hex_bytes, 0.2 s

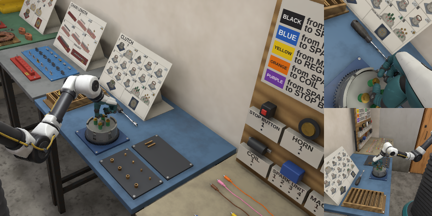R -190 900 1218, -4 100 -7, 62 8 78, 6, tips 18 32 107, 18 62 108, 6 43 74, -10 40 66, -21 40 59. Base. Camera 1852, 4 57 82, 100 -7 0

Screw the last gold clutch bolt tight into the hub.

80280C8037FA79D2C0EE4800800800800800800800800800800800800800800800800800800
